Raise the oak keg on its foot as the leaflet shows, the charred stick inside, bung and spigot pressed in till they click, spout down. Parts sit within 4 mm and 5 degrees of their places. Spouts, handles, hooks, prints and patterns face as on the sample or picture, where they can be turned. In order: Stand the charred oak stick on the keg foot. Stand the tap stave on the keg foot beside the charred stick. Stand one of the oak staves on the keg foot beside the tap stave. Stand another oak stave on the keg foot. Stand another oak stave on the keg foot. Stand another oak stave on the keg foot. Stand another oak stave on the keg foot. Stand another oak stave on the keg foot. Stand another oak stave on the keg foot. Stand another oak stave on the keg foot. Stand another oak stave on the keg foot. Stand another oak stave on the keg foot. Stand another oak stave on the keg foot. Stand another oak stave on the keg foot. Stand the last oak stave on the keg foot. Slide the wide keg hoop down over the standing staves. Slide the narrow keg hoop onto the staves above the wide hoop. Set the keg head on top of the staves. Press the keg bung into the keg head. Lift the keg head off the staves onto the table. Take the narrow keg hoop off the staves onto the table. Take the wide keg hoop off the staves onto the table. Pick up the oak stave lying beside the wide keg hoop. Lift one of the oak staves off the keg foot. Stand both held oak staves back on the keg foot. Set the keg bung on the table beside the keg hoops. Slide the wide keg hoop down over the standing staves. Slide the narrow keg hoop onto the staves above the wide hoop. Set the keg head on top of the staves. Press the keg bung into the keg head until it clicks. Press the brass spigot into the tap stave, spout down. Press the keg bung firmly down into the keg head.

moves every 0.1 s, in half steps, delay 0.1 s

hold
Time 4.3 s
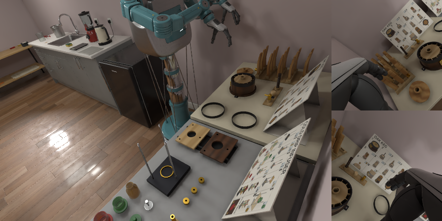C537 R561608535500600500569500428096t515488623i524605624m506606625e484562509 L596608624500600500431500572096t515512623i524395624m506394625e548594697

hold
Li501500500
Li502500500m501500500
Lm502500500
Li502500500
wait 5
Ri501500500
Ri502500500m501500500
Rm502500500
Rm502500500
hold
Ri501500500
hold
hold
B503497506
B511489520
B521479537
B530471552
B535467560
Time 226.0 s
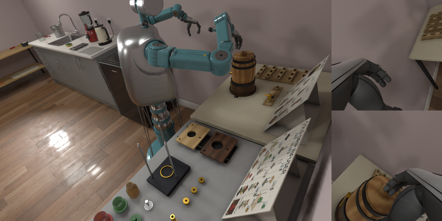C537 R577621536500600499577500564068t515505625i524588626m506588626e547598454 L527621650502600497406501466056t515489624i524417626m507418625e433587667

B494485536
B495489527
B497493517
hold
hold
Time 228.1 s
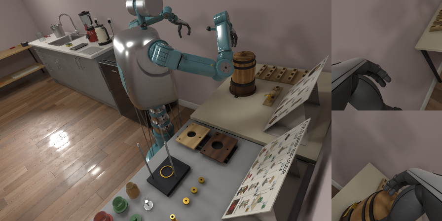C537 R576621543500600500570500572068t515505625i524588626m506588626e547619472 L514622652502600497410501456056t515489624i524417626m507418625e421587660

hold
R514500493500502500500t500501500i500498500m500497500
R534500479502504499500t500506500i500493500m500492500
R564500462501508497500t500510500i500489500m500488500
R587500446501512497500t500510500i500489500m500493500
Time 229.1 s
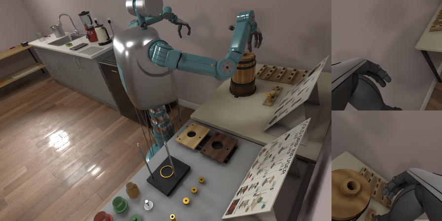C537 R613621521504600502580496559041t515519624i523574625m506575625e549613462 L514622652502600497410501456056t515489624i524417626m507418625e421587660

R586520448500512496500t500501500i501500500m501500500
R569542459500510496500i500502500m500502500
R552562470501506497500m500504501
R535582480501504497500i500502500
R521594488
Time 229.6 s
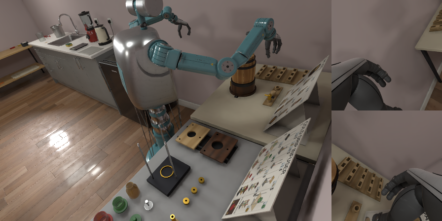C537 R627634512506600502584494554041t515519625i524575625m506575625e549614462 L514622652502600497410501456056t515489624i524417626m507418625e421587660

R513604494
R511604495499502498500
R511606495
R511606495502502499500
R510604493
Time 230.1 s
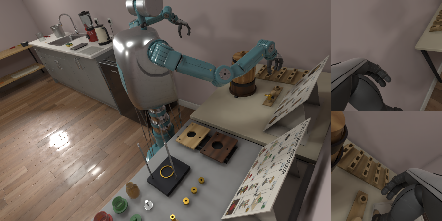C537 R630662510506600502585493553042t515519625i524575625m506576625e544623463 L514622652502600497410501456056t515489624i524417626m507418625e421587660

R510600493
R511590495499502498500
R509576496
R505552497
R504530498
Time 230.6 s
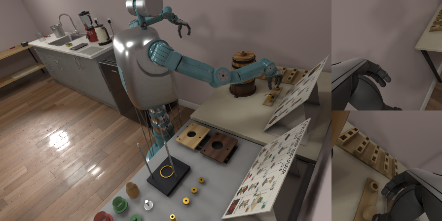C537 R633684509507600502585493552042t515519625i524575625m506576625e543627470 L514622652502600497410501456056t515489624i524417626m507418625e421587660

R502512499
hold
R500500500
hold
Rt500501500i500498500m500498500
R500506500t500506499
R500512500t500501500
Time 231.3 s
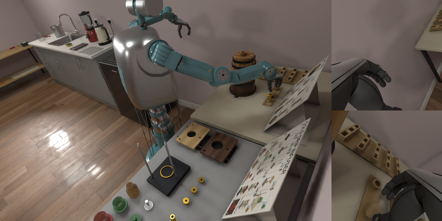C537 R633685509507600502585493552041t515519625i524575625m506575625e543627471 L514622652502600497410501456056t515489624i524417626m507418625e421587660

R502522499
R502528499
R500528500
R500518500
R500508500
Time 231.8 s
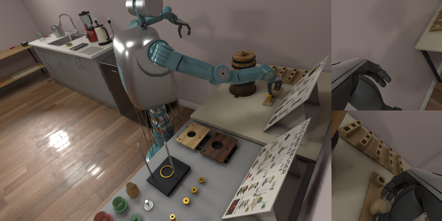C537 R633691508507600502585493552038t515520625i524573625m506574625e544626475 L514622652502600497410501456056t515489624i524417626m507418625e421587660

hold
hold
Rt500503500i500498500m500497500
Rt500505500i500496500m500495500
Rt500505500i500496500m500495500
Rt500505500i500496500m500495500
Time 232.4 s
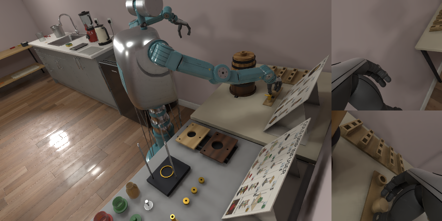C537 R633692509507600502585493552031t515524625i524570625m506569625e544626475 L514622652502600497410501456056t515489624i524417626m507418625e421587660

Rt500505500i500496500m500495500
Rt500505500i500496500m500495500
Rt500500499i500496500m500499500
Rt500504499i500499500m500498499
Rt501510497i499497499m500496498
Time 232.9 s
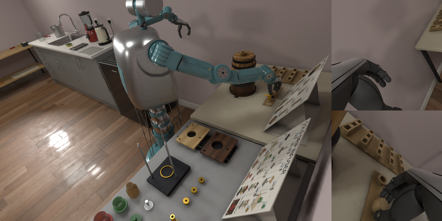C537 R633692509507600502585493552026t515526625i524566625m506566626e544626475 L514622652502600497410501456056t515489624i524417626m507418625e421587660

Rt501516496i499496498m500494497
Rt501516496i499494499m500494498
Ri499494498
Rm500493498
Rt501513496i499493498
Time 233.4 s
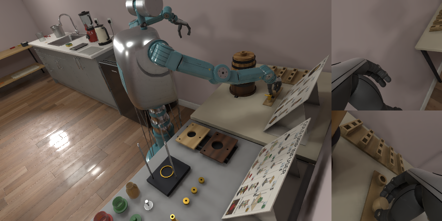C537 R633692509507600502585493552023t515529624i524567625m506566625e544626475 L514622652502600497410501456056t515489624i524417626m507418625e421587660

hold
R500498500
R500492500
R500480500
R498460501
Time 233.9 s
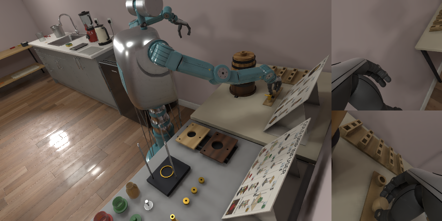C537 R633690509507600502585493552023t515528624i524567625m507566625e544626474 L514622652502600497410501456056t515489624i524417626m507418625e421587660

R496440502
R490422507
R487406513
R480398519
R476394523e507482474
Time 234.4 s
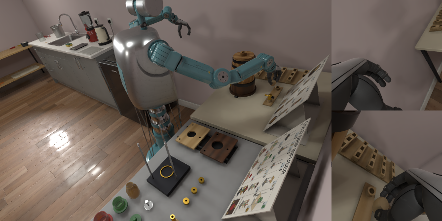C537 R630668511507600502585493552023t515528624i524567625m507566625e543626465 L514622652502600497410501456056t515489624i524417626m507418625e421587660

R474394524
R473394522
R474394524
R474394524
R473400527
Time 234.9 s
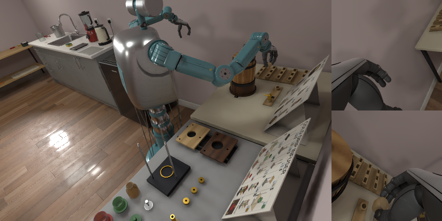C537 R623640517508600502585492552023t515528624i524567625m507566625e546620462 L514622652502600497410501456056t515489624i524417626m507418625e421587660

R469408529
R461424535
R453442541
R444464550
R441480556
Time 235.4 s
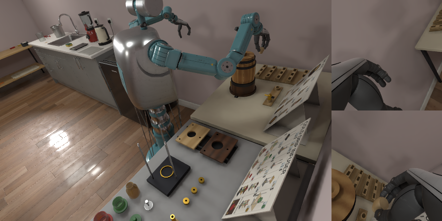C537 R612622528507600502585492552023t515528624i524567625m507566625e549615467 L514622652502600497410501456056t515489624i524417626m507418625e421587660

R441494556
R442502553
R451504545
R461504535
R476504523
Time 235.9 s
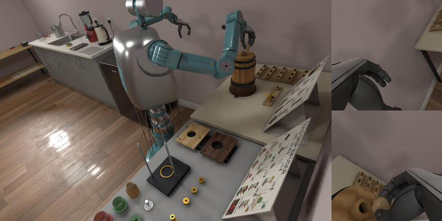C537 R597622541507600502585493552023t515528624i524567625m507566625e548618474 L514622652502600497410501456056t515489624i524417626m507418625e421587660

R485502514
hold
hold
R500500500
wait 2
R499502498
R499506498498500501500
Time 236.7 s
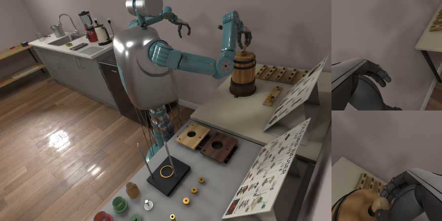C537 R596622542507600502585493552023t515528624i524567625m507566625e548618475 L514622652502600497410501456056t515489624i524417626m507418625e421587660

R499508498
R498510501
R500510500
R500510500
R500510500
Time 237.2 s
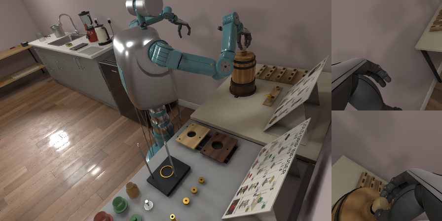C537 R596624542507600501585493552023t515528624i524567625m507566625e547619474 L514622652502600497410501456056t515489624i524417626m507418625e421587660

R500512500
R500510500
R500512500
R500500500t502513497m499492497
hold
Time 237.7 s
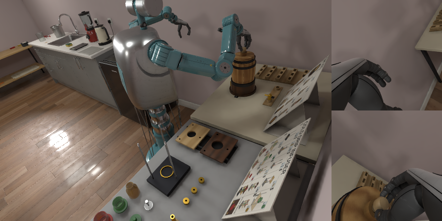C537 R596626542507600501585493552023t515529624i524567625m506566625e547620474 L514622652502600497410501456056t515489624i524417626m507418625e421587660

hold
hold
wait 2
Rt502518495i499491498m500491497
R499500498499500498500t504533487i498484495m500484493
Rt506545476i497477491m499477488
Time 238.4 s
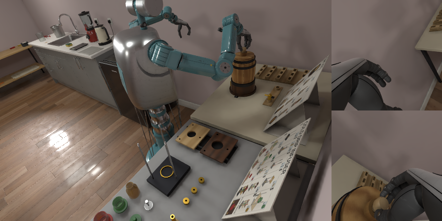C537 R596625542507600501585493552022t516529624i524566625m506565625e547620474 L514622652502600497410501456056t515489624i524417626m507418625e421587660

R502502499t506545476i496476491
R502504499t506545475i496475490m500476488
Rt505544476m503478489
R500506500i495473489m505481490
R500510500
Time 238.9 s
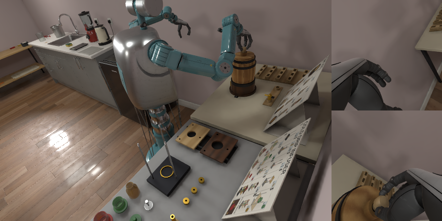C537 R596626541508600501585493552017t517532623i530567625m505561624e547620474 L514622652502600497410501456056t515489624i524417626m507418625e421587660

R498514501
R498514501t508535478i493477491m496486493
R500512500t505527482i496488495
R499512498t499486507i499509505m498504505
Rt499490507i499504504m499502505
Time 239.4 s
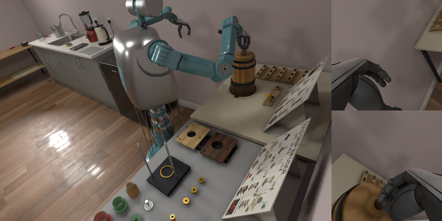C537 R596629542507600501585493552000t516551618i524553622m507553621e546622473 L514622652502600497410501456056t515489624i524417626m507418625e421587660

Rt499492506m500501504
Rt500499502i500496500m500497501
Ri500495500m500495500
Ri500495500
Rt500505498i499497499m500497498
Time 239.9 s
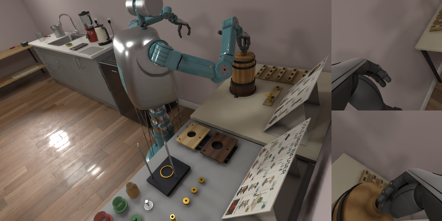C537 R596629541508600501585493552000t515543624i524554626m506553626e546622473 L514622652502600497410501456056t515489624i524417626m507418625e421587660

R499498503t503524489i497489495m499489493
R499494503t506540476i495482490m498481488
Rt507544470i494478488m497478486
Rt507541471
hold
